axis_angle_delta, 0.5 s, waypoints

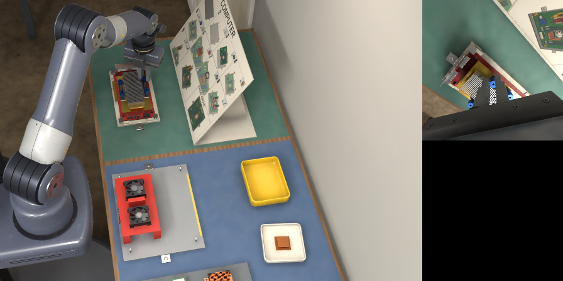R 382 426 879, 0 0 -100, 86 -50 0, 13. Base. Camera 236 -845 2269, 17 57 -80, 98 -21 6

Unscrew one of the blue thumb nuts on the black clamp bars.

position: -0.6 -0.1 -0.1; rotation: 0.00 0.00 1.00 68.1; gripper: 1.1
base: 0.0 0.0 0.0
